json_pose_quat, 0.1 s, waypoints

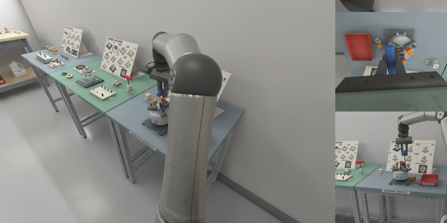R 412 -381 224, 0 0 -100, 99 11 0, 17. Camera -11 84 606, 51 -60 -61, -76 -65 0
{"arm": {"position": [0.412, -0.381, 0.224], "rotation": [0.000, -0.667, -0.745, -0.001], "gripper": 0.017}}

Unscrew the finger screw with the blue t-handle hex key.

{"arm": {"position": [0.411, -0.381, 0.225], "rotation": [0.001, -0.921, -0.388, 0.001], "gripper": 0.008}}
